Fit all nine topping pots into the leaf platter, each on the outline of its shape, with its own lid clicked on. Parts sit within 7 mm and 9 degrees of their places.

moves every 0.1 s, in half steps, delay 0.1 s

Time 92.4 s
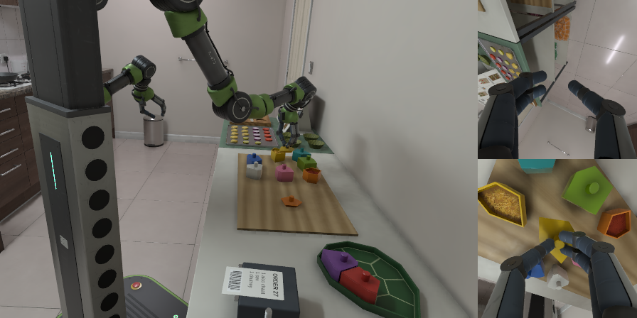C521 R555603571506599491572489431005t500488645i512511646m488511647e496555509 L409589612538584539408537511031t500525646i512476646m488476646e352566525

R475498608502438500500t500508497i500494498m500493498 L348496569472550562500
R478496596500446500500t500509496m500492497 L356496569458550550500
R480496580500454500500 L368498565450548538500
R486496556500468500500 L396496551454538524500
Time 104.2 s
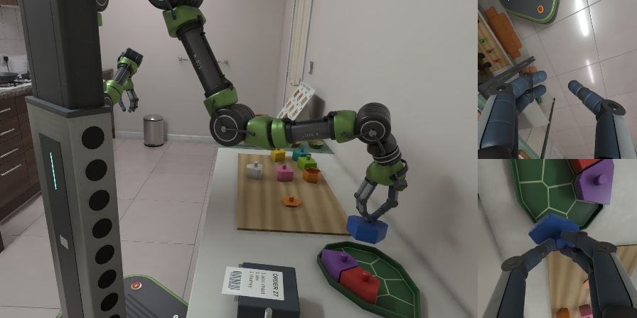C521 R587601424489599499401489492005t500490645i512513646m488510646e498558459 L373589628509599496412510547031t500525646i512476646m488476646e369570546

hold
R498506502500498502500
R500516502500498504500
R500528502
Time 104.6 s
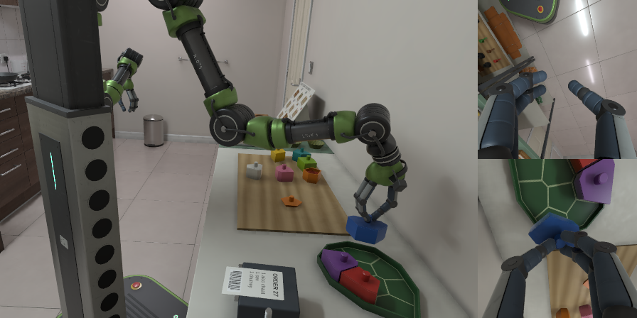C521 R587602425488599499401488492005t500490645i512513646m488510646e498558459 L373589628509599496412510547031t500525646i512476646m488476646e369570546

R498534500
R496540500
R496544500
R496544500t500507497i500491496
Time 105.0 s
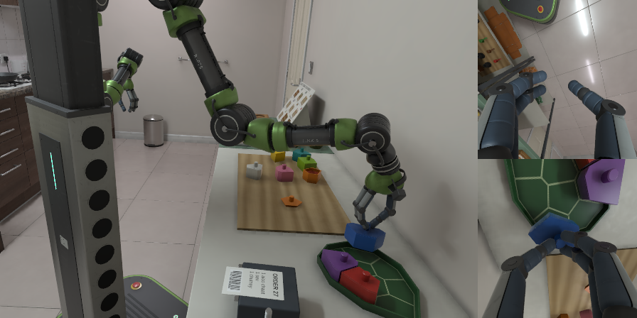C521 R587608425487599499401487492005t500490645i512513646m488510646e498558459 L373589628509599496412510547031t500525645i512476646m488476646e369570546

R498538500
R498528500
R498518500
hold
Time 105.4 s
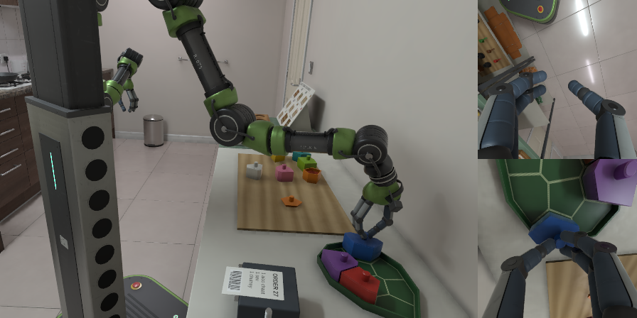C521 R587615425487599499401487492005t500490645i512513646m488510646e498558459 L373589628509599496412510547031t500525646i512476646m488476646e369570546

hold
hold
hold
R498502500t500505498i500493498m500496499
R498504500t500502499i500498499m500499499
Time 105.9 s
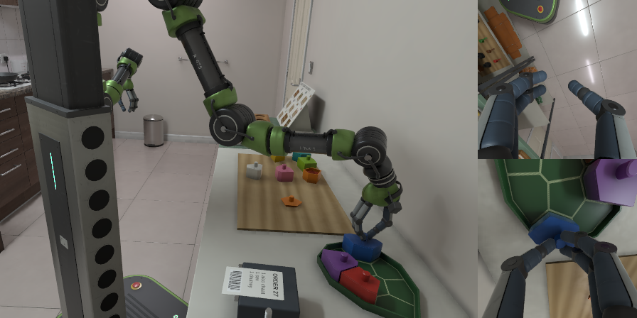C521 R587615425487599499401487492004t500490645i512513646m488510646e498558459 L373589628509599496412510547031t500525646i512476646m488476646e369570546

Rt500499500i500501500m500501500
R498502500t500497500i500502500m500502500
R498492500t500496500i500503500m500503500
R496476504500498500500t500495500i500504500m500504500
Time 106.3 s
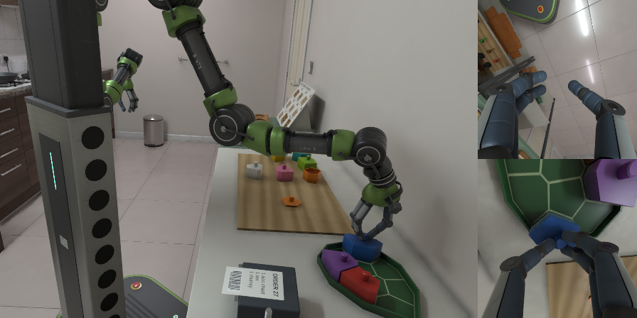C521 R587615425487599499401487492009t500487645i512516646m488512646e498558459 L373589628509599496412510547031t500525646i512476646m488476646e369570546

R488452518500492500500t500489500i500512500m500513500
R478436538500482500500i500513500m500513500
R456444574502464500500t500492500i500507500m500509500
R437462606502448500500t500496501i500499501m500503501
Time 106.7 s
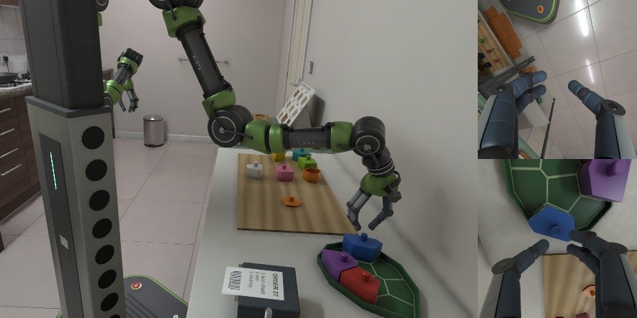C521 R584607430488599497402487483031t500477645i512527646m488524646e495560461 L373589628509599496412510547031t500525645i512476646m488476646e369570546

R423482632500434500500
R417492646500428500500m500499500
R413498652502424500500
R413500652502422500500
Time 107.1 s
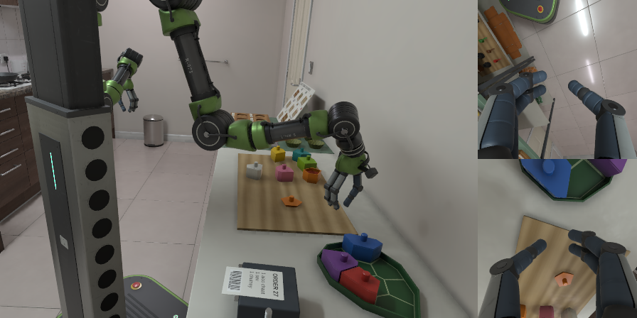C521 R572605453490599492416487447031t500475646i512524647m488523647e481566470 L373589628509599496412510547031t500525645i512476646m488476646e369570546

R411500652502422500500
R411500652502422502500
R411500652502424502500
R411500652504424502500
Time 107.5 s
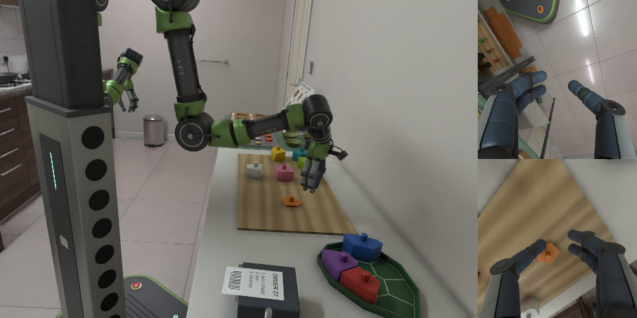C521 R558605478494599489447487416031t500475646i512523647m488523646e468569476 L373589628509599496412510547031t500525646i512476646m488476646e369570546

R411500652504424502500
R411500650504422502500
R413500650504422500500
R411500650502424500500
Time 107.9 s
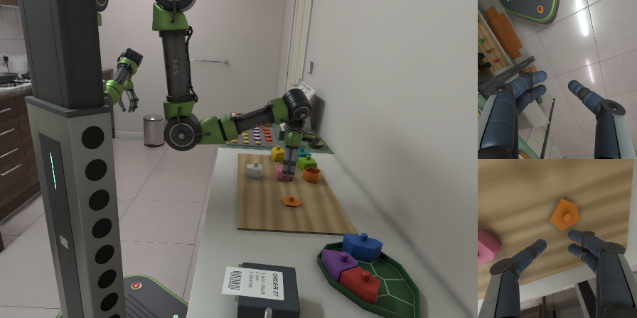C521 R544605503499599488488488401031t500475646i512523647m488523646e460569478 L373589628509599496412510547031t500525646i512476646m488476646e369570546

R411500650502424502500
R413500648502424502500
R417500640504428502500
R425500626504434502500
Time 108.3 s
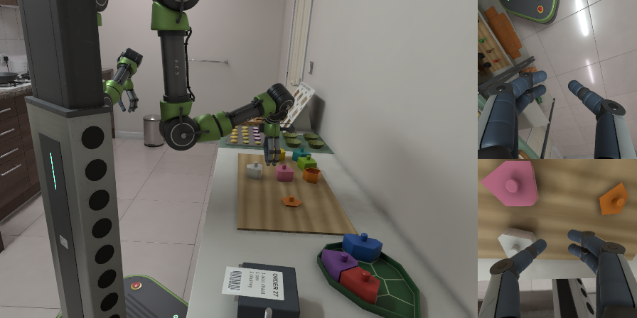C521 R530605528504599488530488406031t500475646i512523647m488523646e459570479 L373589628509599496412510547031t500525646i512476646m488476646e369570546

R444500596504450502500
R462500562502468502500
R480500532502484502500
hold
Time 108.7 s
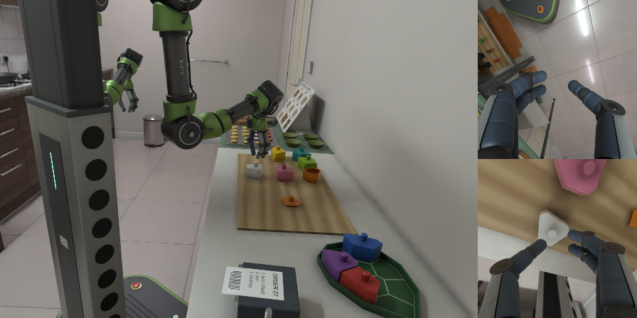C521 R522605541506599490551489415031t500475646i512523647m488523646e461569481 L373589628509599496412510547031t500525646i512476646m488476646e369570546

hold
hold
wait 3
R502500498
R502500496
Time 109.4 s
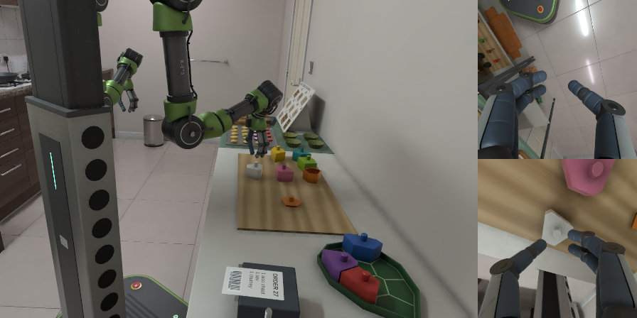C521 R522605541505599491552489415031t500475646i512523647m488523646e461569481 L373589628509599496412510547031t500525645i512476646m488476646e369570546

hold
hold
R498500498
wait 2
R500518500t500506500i500494500m500496501
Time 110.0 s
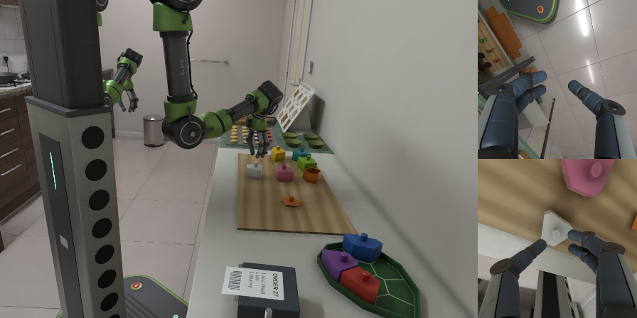C521 R522605541505599491552490415031t500475646i512523647m488523646e461569481 L373589628509599496412510547031t500525646i512476646m488476646e369570546

R500536500m500496501
R498546498t500506500i500494500m500495500
R498542498t500506500i500494500m500494500
R498530498t500506500i500494500m500494500
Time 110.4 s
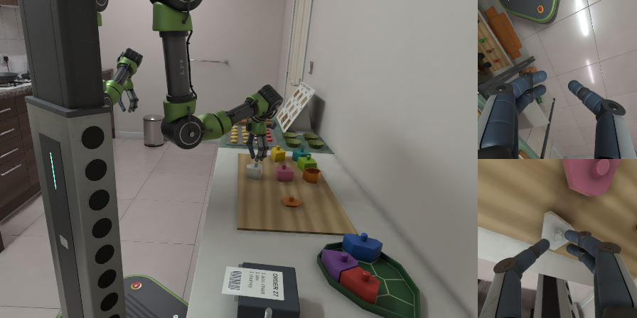C521 R522611541505599491552489415020t500481646i512518647m488519647e460569480 L373589628509599496412510547031t500525645i512476646m488476646e369570546

R500518500t500506500i500494500m500494500
Rt500506500i500494500m500494500
Rt500506499i500499499m500494499
Rt500501499m500494499
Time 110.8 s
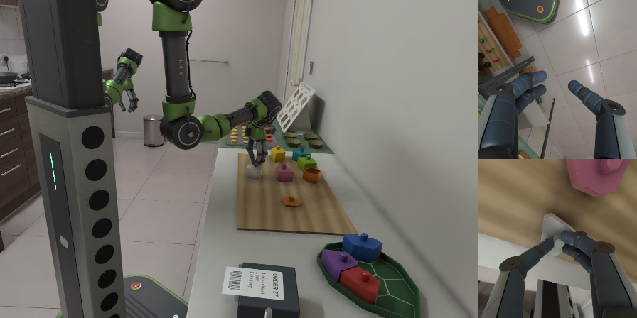C521 R522614541505599491552489415008t500488646i512512648m488513647e460569480 L373589628509599496412510547031t500525645i512476646m488476646e369570546

Rt500503498i500496498m500497498
Rt500507497i500492498m500495498
Rt500508497i500492498
Rt500508497m500495498
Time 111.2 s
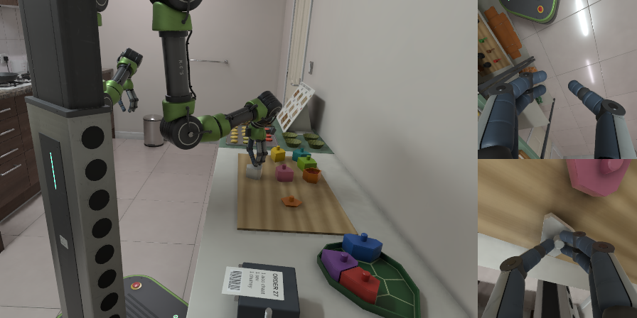C521 R522614541505599491552489415006t500489645i512511647m488511647e460569480 L373589628509599496412510547031t500525645i512476646m488476646e369570546

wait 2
R498488498t500508497m500494498
R500472494502498498500
R504442480510494488500i500493498
R510414458518486476500
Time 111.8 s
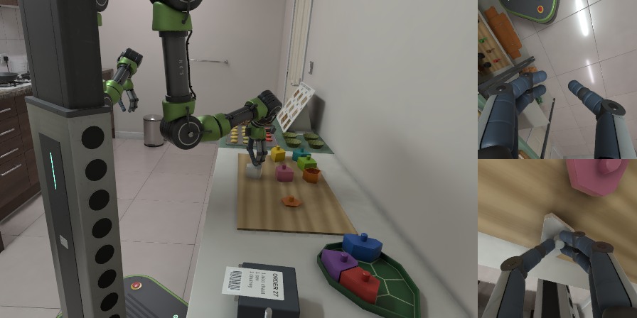C521 R522612541506599492552490415005t500489645i512511647m488511647e459569480 L373589628509599496412510547031t500525645i512476646m488476646e369570546

R522398422524474458500t500509497i500492497m500493497
R533398388522462444500t500510496
R543422364512454436500i500491496m500492497
R549452354496452434500
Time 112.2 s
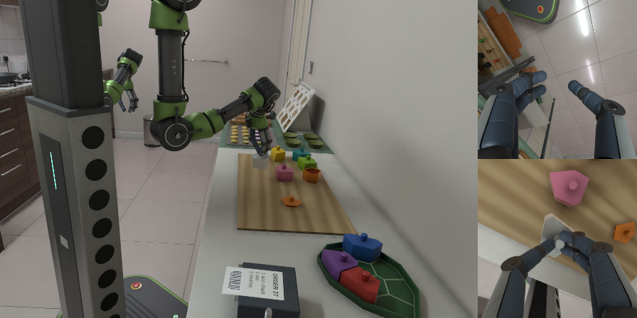C521 R527596528530595507562487423005t500489645i512511647m488511647e447569473 L373589628509599496412510547031t500525645i512476646m488476646e369570546

R553478350478452438500
R555494350464454444500
R557500348452458452500
R559504348444460462500
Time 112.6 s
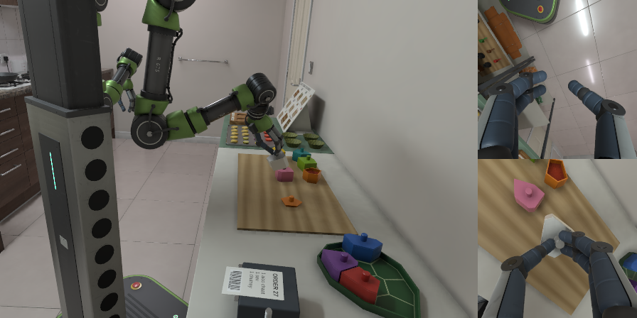C521 R537591504558581511571456445004t500489645i512511647m488511647e436567475 L373589628510599496412510547031t500525645i512476646m488476646e369570546

R559504348438462472500
R561504348434464482500
R561502346434466490500
R563502346434466498500
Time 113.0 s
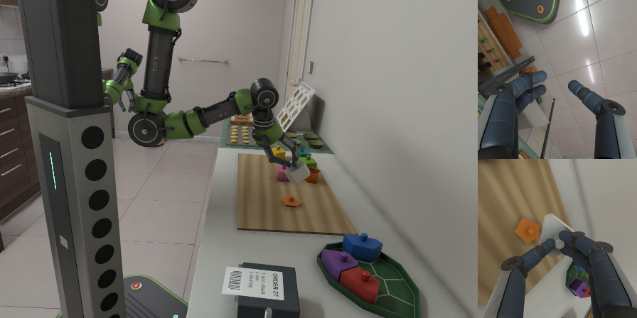C521 R547592479570572500570432480004t500489645i512511647m488511647e440568478 L373589628510599496412510547031t500525645i512476646m488476646e369570546

R563500346436464508500
R565498346438464516500
R565496346444464524500
R567496346448462530500
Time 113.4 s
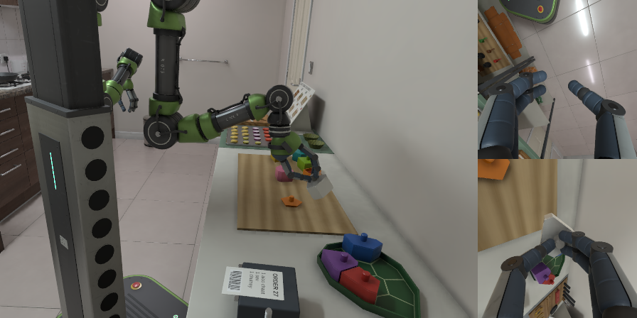C521 R558592454568572490573434519004t500489645i512511647m488511647e455570478 L373589628510599496412511547031t500525646i512476646m488476646e369570546

R567496344456460538500
R567494344464456544500
R569492342476454552500
R569492344486452558500
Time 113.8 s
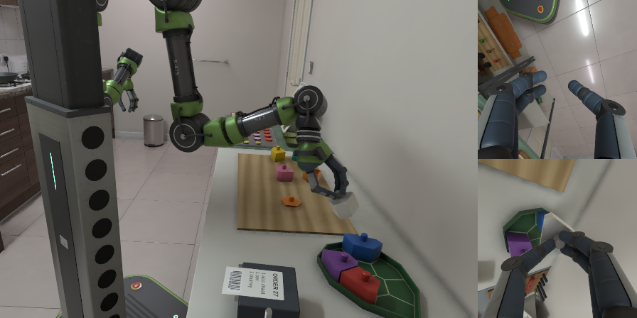C521 R567592432557581486575454547004t500489645i512510647m488511647e471568473 L373589628510599496412510547031t500525645i512476646m488476646e369570546

R569492348498452564500
R565492356508452566500
R553498382516460560500
R538506414520470548500
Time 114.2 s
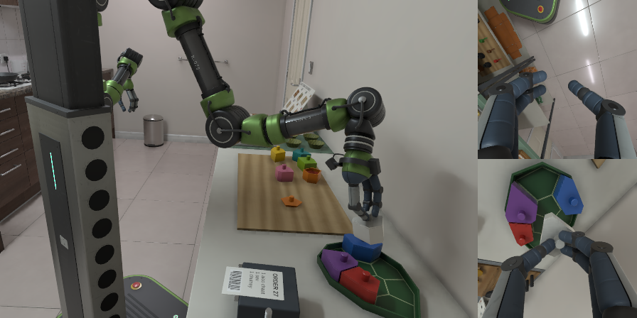C521 R579592404525597498568484571004t500489645i512510647m488511647e505552453 L373589628509599496412510547031t500525645i512476646m488476646e369570546

R520526452516482532500
R508542478
R498546494
R496536498
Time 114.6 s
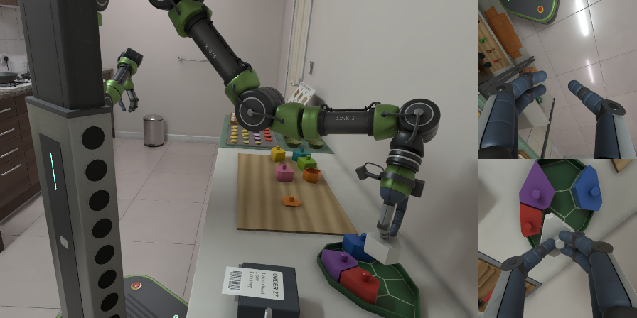C521 R583597396506599508563490577004t500489645i512510647m488511647e514543446 L373589628509599496412510547031t500525646i512476646m488476646e369570546

R498520500
hold
hold
hold
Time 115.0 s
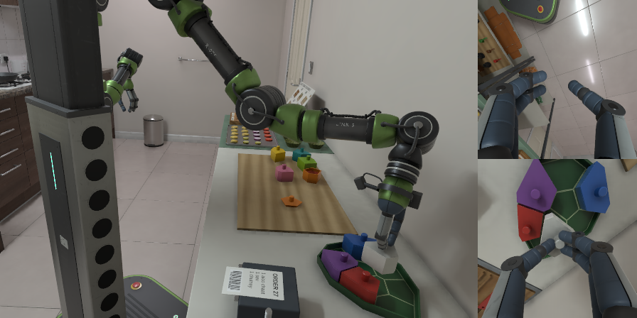C521 R583601396506599508563490577004t500489645i512510647m488511647e514543446 L373589628509599496412510547031t500525646i512476646m488476646e369570546

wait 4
R496496500
hold
hold
R496496500
hold
